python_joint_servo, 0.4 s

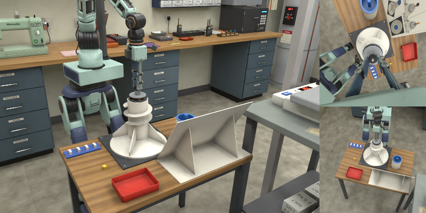R joints 31 16 41 121 -14 47 -60, 418 39 317, 0 1 -100, 98 -20 0, 29. Torso joints 403. Base. Camera 1421 -655 737, -71 58 -40, 63 77 1
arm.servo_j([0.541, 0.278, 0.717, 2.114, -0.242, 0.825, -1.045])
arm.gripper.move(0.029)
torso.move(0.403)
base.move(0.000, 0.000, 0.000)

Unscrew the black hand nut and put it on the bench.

arm.servo_j([0.712, 0.326, 0.928, 2.115, -0.350, 0.853, -1.840])
arm.gripper.move(0.000)
torso.move(0.404)
